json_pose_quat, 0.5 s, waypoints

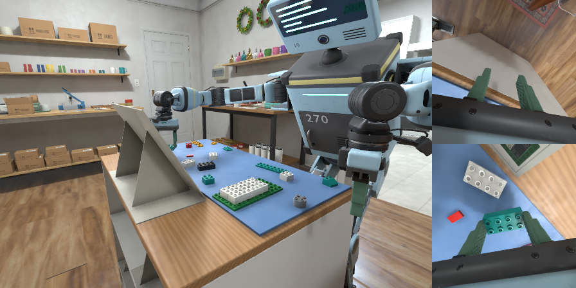R 604 -488 60, 0 0 -100, 80 -59 0, 62. L 538 271 68, 1 0 -100, 97 23 1, 45. Base. Camera 1013 414 304, -59 -77 -24, -79 61 -2
{"right": {"position": [0.604, -0.488, 0.060], "rotation": [0.001, 0.893, 0.450, -0.001], "gripper": 0.062}, "left": {"position": [0.538, 0.271, 0.068], "rotation": [0.003, 0.622, 0.783, 0.001], "gripper": 0.045}, "base": [0.000, 0.000, 0.000]}

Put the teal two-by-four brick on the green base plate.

{"right": {"position": [0.573, -0.297, 0.073], "rotation": [-0.001, 0.960, 0.278, 0.000], "gripper": 0.053}, "left": {"position": [0.539, 0.272, 0.068]}}
